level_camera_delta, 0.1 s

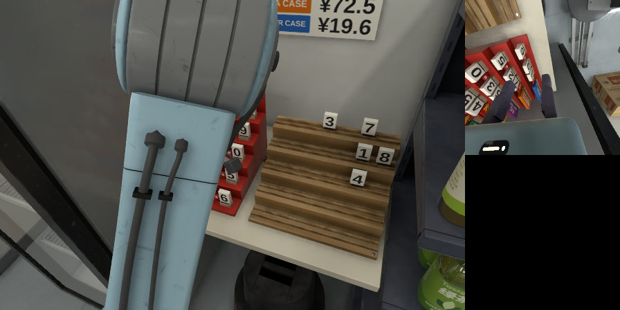R -115 487 452, 0 100 0, -41 0 -91, 47. Base. Camera 678, -7 69 72, 99 11 0

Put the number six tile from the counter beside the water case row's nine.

R497493493499500500525 B500500500
